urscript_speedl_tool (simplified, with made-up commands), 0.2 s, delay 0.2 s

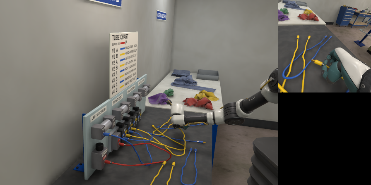R 272 636 1476, -23 90 37, 85 0 53, 0, tips 17 37 107, 19 53 109, 7 45 63, -10 43 56, -22 42 51. Base. Camera 1510, 1 26 96, 100 -3 0

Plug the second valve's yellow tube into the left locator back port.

speedl(in_tool([-0.010, -0.157, -0.049, 0.18, -0.01, -0.13]), a=5)
rq_move(255)
set_thumb([0.000, 0.000, 0.000])
set_index([0.000, 0.000, 0.000])
set_middle([0.000, 0.000, 0.000])
set_ring([0.000, 0.000, 0.000])
set_little([0.000, 0.000, 0.000])
set_base([0.000, 0.000, 0.00])
